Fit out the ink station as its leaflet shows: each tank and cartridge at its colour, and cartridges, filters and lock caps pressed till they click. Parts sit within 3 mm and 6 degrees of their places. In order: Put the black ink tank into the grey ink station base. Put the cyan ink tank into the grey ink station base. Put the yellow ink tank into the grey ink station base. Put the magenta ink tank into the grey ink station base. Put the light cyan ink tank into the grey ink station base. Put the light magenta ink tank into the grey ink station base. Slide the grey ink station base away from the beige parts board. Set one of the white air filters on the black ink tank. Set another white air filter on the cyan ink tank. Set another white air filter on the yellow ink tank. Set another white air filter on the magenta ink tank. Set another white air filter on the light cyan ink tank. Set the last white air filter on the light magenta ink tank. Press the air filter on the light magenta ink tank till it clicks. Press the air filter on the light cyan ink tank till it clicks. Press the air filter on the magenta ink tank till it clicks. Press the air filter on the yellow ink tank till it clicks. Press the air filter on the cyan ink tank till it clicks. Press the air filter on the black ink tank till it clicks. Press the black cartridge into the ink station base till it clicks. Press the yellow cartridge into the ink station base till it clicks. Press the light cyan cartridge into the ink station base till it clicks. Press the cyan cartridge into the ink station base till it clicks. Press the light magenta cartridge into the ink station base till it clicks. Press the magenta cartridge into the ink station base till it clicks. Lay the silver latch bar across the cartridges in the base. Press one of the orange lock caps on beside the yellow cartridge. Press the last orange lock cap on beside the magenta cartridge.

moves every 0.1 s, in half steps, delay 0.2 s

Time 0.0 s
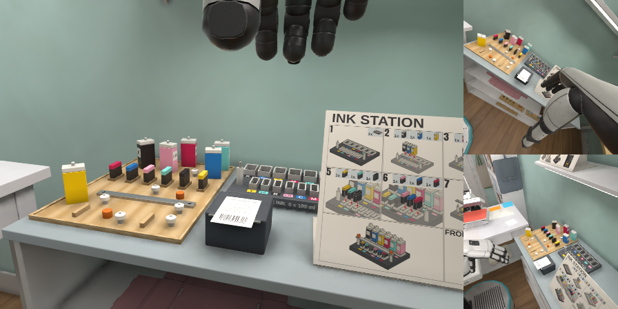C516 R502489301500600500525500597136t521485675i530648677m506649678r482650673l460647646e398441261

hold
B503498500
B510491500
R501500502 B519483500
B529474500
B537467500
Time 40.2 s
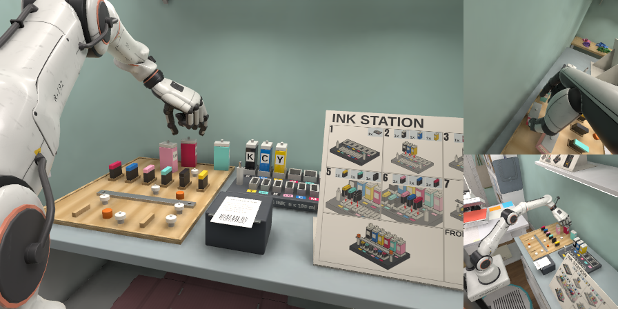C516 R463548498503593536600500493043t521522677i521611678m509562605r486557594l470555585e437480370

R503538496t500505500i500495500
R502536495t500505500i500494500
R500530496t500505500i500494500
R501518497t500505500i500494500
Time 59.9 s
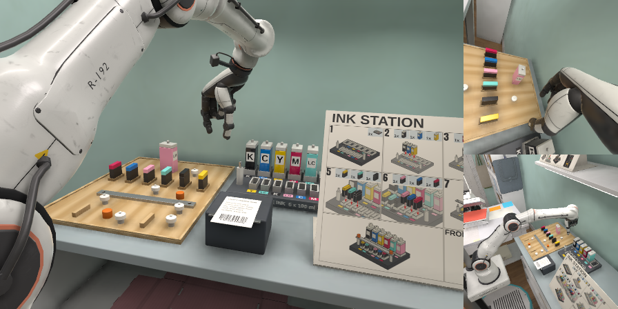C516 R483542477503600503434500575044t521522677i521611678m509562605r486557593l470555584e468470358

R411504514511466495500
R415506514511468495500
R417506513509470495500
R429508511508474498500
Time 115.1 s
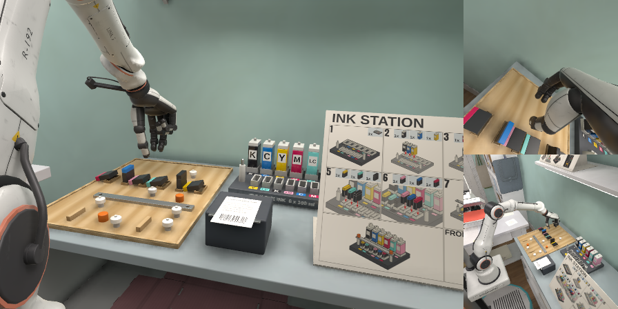C516 R441557476506600499524500597046t521529677i534597678m509596678r486557594l469556584e442456346

R564498485501500502500t500504500i500500499m500501500r500500501l501500500
R564498485501502502500t501509499i500497499m500497499r500500499l500500499
R561502487501502502500t500496501i500504501m500504501r500500502l500500502
R557502489t500498501l500500501
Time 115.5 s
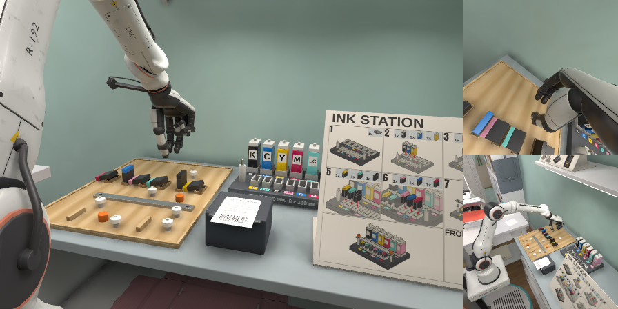C516 R455557473503600499524500597033t522539676i533593677m509593677r486557593l470555584e447455344

R549506491501500502500i500503501r500500501
R544510489
R533516490
R521520494
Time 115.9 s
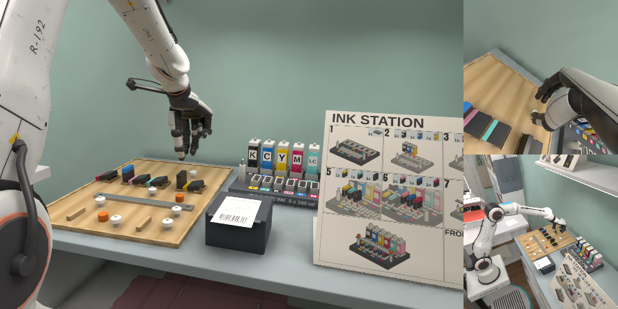C516 R466559471501600499524500597037t522537677i533595678m509596678r486557594l470555585e451454343

R513522495
R510520497501500502500
R504516498
R501514497
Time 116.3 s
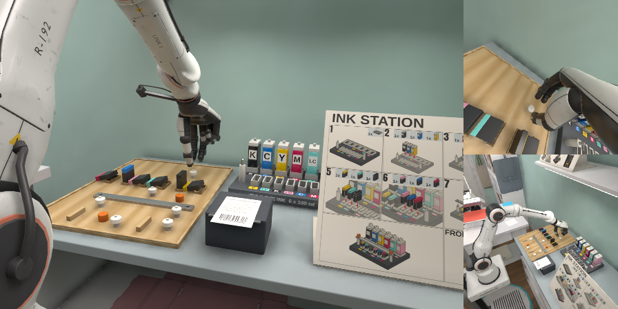C516 R471563470501600499524500597037t522537677i533595678m509596678r486557594l470555585e453455345

hold
R501502497
R501498497
hold
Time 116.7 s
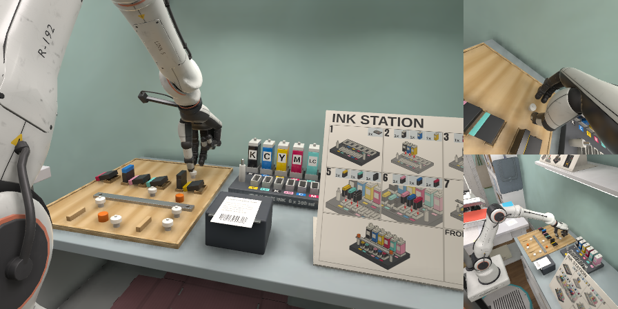C516 R471566470501600500524500597037t522537677i533595678m509596678r486557594l470555585e453456345

hold
hold
R497512499t500506500i500495500m500495500
R496526500
R497530499t500506500i500495500m500495500
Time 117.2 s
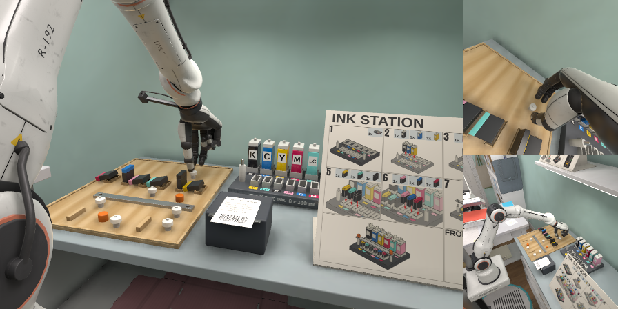C516 R471566470501600500524500597037t522537677i533595678m509596678r486557594l470555585e453456345

R502522499t500505500i500495500m500495500
R501512497t499504500i500495500m500495500
Rt499504500i500495500m500495500
Rt500505500i500495500m500495500
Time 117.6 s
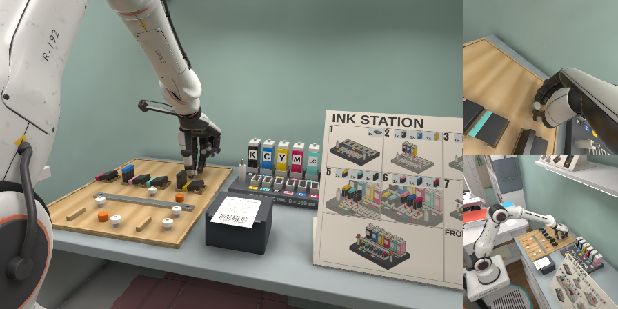C516 R470572470501600500524500597020t522546677i534587678m509588678r486557594l470555585e453458348

Rt500500499i500499500m500495500
Rm500495500
R502494499t500499499i500500499m500495500
R507478501m500495500
